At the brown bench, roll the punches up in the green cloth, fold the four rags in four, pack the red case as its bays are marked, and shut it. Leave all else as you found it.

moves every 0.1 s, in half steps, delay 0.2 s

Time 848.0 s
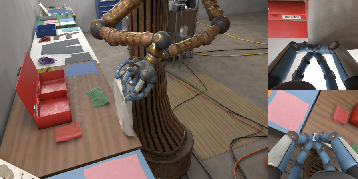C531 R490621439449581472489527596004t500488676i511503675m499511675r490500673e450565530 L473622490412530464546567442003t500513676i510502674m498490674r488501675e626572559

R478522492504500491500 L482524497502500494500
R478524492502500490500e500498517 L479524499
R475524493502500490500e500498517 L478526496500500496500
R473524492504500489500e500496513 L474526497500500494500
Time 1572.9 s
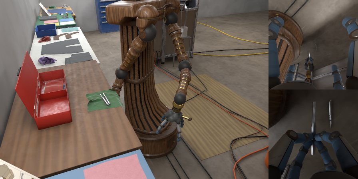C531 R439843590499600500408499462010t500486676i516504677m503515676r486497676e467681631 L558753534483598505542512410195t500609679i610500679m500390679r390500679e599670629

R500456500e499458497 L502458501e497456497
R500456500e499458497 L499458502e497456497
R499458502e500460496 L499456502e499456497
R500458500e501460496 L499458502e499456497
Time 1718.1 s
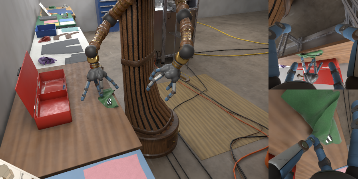C531 R437672535511598482557479420000t500496681i627500672m500509683r371500671e450576647 L533655518450586509547536419159t500589679i590500679m500410679r410500679e584568611

Ri499500500
Rt500500499i501500499m500497497r498500498
Rt500497498i509500494m500498496r492500494
Rt500497497i515500490m500499496r490500492
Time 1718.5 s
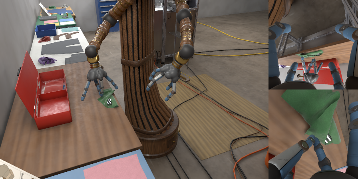C531 R438672535511598483557479420000t500496681i622500675m500509683r371500671e450577646 L533655518450586509547536419159t500589679i590500679m500410679r410500679e584568611

Ri517500489r490500493
Rt500501498i513500491m500496497r493500494
Rt500505498i504500497m500492496r499500499
R499498502500496500500t500511494m500484490r504500503
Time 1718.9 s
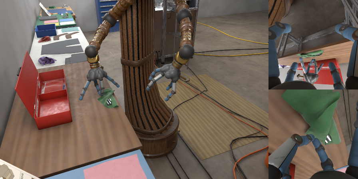C531 R438672535512598483557479420000t500492679i639500664m500509680r360500663e450577646 L533656518450586509547536419159t500589679i590500679m500410679r410500679e584568611

R496498500501484503500t500504498i492500506m500493496r508500506e486496486
R494498500502474505500t500502499i494500505m500495497e486498480
R493500497502468505500t500499499i499500501m500499498r501500500e484498479
R493500497502466505500t500496500i507500494m500502499r492500494e487500478
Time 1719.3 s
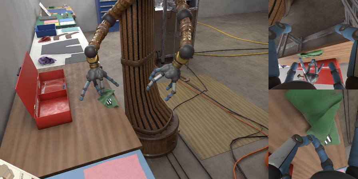C531 R437672535512598484563481425000t500493678i637500665m500508679r365500666e449576646 L533655518450586509547536419159t500589679i590500679m500410679r410500679e584568611

R492500499502468505500t500490500i506500495m500508500r488500491e486500480
R492500499502468505500t500494500i506500495m500505500e488500481
R491500501502468505500t500493500m500508500e486498480
R494498500500468504500i505500496m500505500r499500499e490500481
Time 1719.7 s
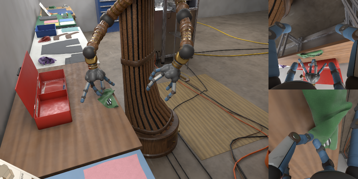C531 R435673534511599489580484443007t500486678i638500664m500513679r356500660e446575642 L533656518450586509547536419159t500589679i590500679m500410679r410500679e584568611

R492498499500468504500t500496500i505500496m500505500e488500481
R492500499502468505500t500496501i505500496m500505501e491502479
R492500499502466505500m500503500r498500498e489500479
R494500500502466505500t500497500m500503500e492500482
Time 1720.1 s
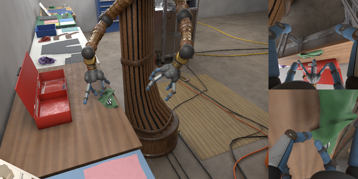C531 R433673534510599493593488464018t500481678i643500660m500519679r356500659e443575639 L533655518450586509547536419159t500589679i590500679m500410679r410500679e584568611

R494500500502468505500t500498500
R494500498502468505500t500498500m500503500e496504483
R492500499502468507500t500498500e507518486
R494500500502468507500t500497500m500503500e509518488
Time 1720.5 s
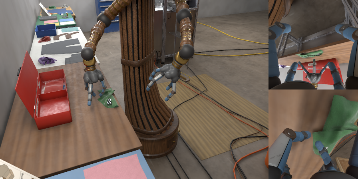C531 R431673534508600497599492489025t500478679i646500658m500522679r356500659e441574636 L533655518450586509547536419159t500589679i590500679m500410679r410500679e584568611

R494498500502468505500
R494500500500472504500
R496510500501484503500
R499520502t500501500
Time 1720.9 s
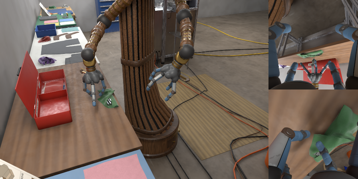C531 R430673533504600500599496513031t500475679i646500658m500525679r356500659e441576633 L533655518450586509547536419159t500589679i590500679m500410679r410500679e584569612

R501524503500500500500
R503524503
R503524503
R501520503e511514493
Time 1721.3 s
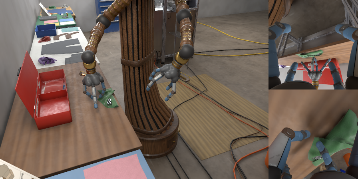C531 R429678533503600501598497518030t500475679i646500658m500525679r356500659e440575632 L532655518450586509547536419159t500589679i590500679m500410679r410500679e584569611

R501510503
hold
Rt500499500
R499500502
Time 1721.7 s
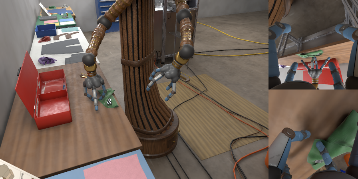C531 R430681533503600501598497518030t500476679i646500658m500525679r356500659e442578631 L533656518450586509547536419159t500589679i590500679m500410679r410500679e584568611

Rt500502500m500497500r498500498
R502498501499500497500t500502499i499500501m500496498r499500499
R506498502500500496500t500507497i495500504m500489495r502500502
R506498502501500496500t500513493i493500506m500481490r505500504
R506498502501500496500i492500506r508500507
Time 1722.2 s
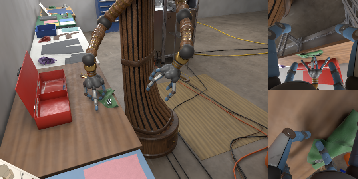C531 R430681533504600501598496518027t500477678i646500658m500523678r356500660e442578631 L533656518450586509547536419159t500589679i590500679m500410679r410500679e584568611

R506498502500500496500t500498504i504500496m500505505r495500495
R505498504500500494500m500510508
R503498503501500492500t500496505m500508507
R502498501502500490500t500501500i502500498m500500501r497500497
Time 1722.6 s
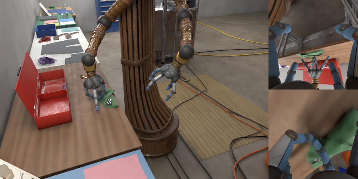C531 R431681533508600501598492518008t500485676i641500661m500512674r360500663e442578631 L533656518450586509547536419159t500589679i590500679m500410679r410500679e584568611

R502500501502500490500t500509496i497500503m500488494r504500504
R501500503502500490500t500511494i494500505m500483491r507500506
R501498503502500490500t500516490i492500506m500477485r508500506
R501496503502500490500t500513492i492500506m500481487r508500506
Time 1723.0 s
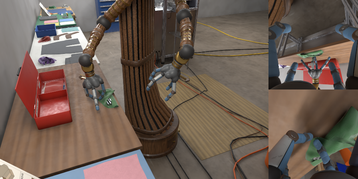C531 R432681533514599502597486518009t500485677i645500658m500514677r355500658e441578629 L533656518450586509547536419159t500589679i590500679m500410679r410500679e584568611

Rt500500501i504500497m500500501r495500496
Rt500505497i500500501m500494497r499500500
Rt500513492i494500504m500485489r507500505
Rt500497503i505500496m500508506r495500495
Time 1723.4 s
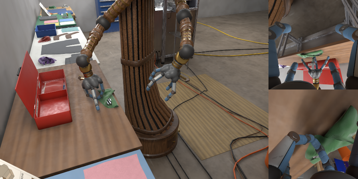C531 R432681534520598503596480517000t500490676i640500662m500505673r360500663e440577628 L533655518450586509547536419159t500589679i590500679m500410679r410500679e584568611

R501500503501500498500t500498501i506500495m500505503r494500494
R501500503500500494500t500497503i509500493m500508506r490500492
R499500502502500490500t500502502m500501503
Ri502500498
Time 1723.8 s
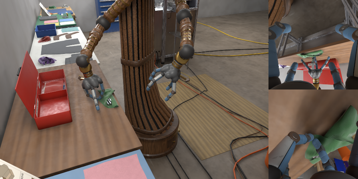C531 R432681534521598504596479517001t500488677i643500660m500509676r358500660e440577627 L533656518450586509547536419159t500589679i590500679m500410679r410500679e584568611

Rt500504500m500496500
Rt500505500m500494500
R501498503m500494502
Rt500505501m500493501
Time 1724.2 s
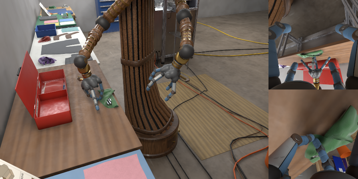C531 R432681534525597504595475517000t500492679i645500658m500510679r354500658e440577626 L532656518450586509547536419159t500589679i590500679m500410679r410500679e584568611

Rt500508498m500489495
Rt500514491i494500505m500476487r504500503
Rt500521485i492500506m500464478r507500506
Rt500523484i492500506m500461476r508500506
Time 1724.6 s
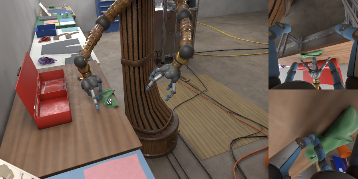C531 R432681534525597504595475517000t500494681i646500658m500509683r354500658e440577626 L533656518450586509547536419159t500589679i590500679m500410679r410500679e584568611

R501496503i492500506r508500506
R503488503499502504500i492500506r508500506
R506484502498504506500t500524484i492500505r508500505
R506484502499506508500i492500505r508500505
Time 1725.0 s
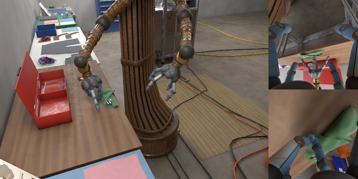C531 R432681534524597504595475517000t500493681i636500665m500506682r364500665e440577626 L533656518450586509547536419159t500589679i590500679m500410679r410500679e584568611

R507480503499506508500i492500505r508500505
R512476502499508508500i492500505r508500505
R513474500499510508500i492500504r509500505
R513472499499508508500i491500504r508500504
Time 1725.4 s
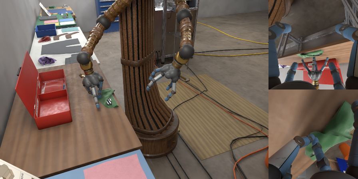C531 R434677534519598502597481513000t500493681i626500672m500505682r373500672e441577630 L533656518450586509547536419159t500589679i590500679m500410679r410500679e584568611

R508480501500506506500t500501498i505500498m500501497r496500498
Rt500500498i515500491m500502497r485500491
R501498503i520500488r481500488
Rt500502498i516500489m500497496r484500489
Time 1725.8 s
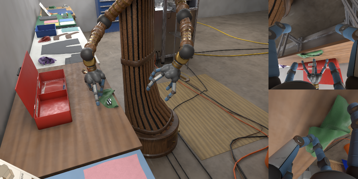C531 R436672533513599501599487507000t500492680i623500674m500507682r377500674e442576633 L533655518450586509547536419159t500589679i590500679m500410679r410500679e584568611

Rt500503498i507500495m500493495r493500495
Ri499500501m500493496r501500501
R503498503500508500500t500501499i498500501m500495497r502500501
R506498502501522503500t500498500i503500498m500498498r497500498
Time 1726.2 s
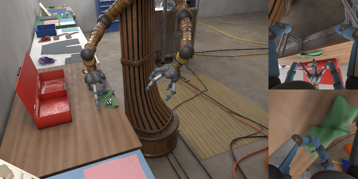C531 R436672533514599501599486507000t500493678i640500663m500509680r360500663e442576633 L533655518450586509547536419159t500589679i590500679m500410679r410500679e584568611

R508498501501528503500t500491500i507500494m500506499r493500494
R508498501501530503500t500494501i507500494m500503500r493500494
R506496502501530503500t500493501m500507501
R506496502501530503500t500497501i505500496m500504501r495500496
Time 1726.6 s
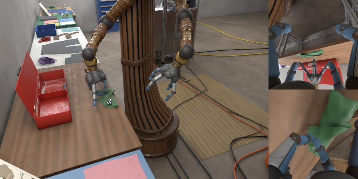C531 R437672533512599500599488491003t500488678i643500660m500511678r357500661e444579634 L533655518450586509547536419159t500589679i590500679m500410679r410500679e584568611

R507498503503530503500t500493500m500508500
R508498501502528505500t500499500i503500497m500502500r497500497
R508498501501528503500t500495500m500506500
R507498503501530503500t500499500m500502500e529524498
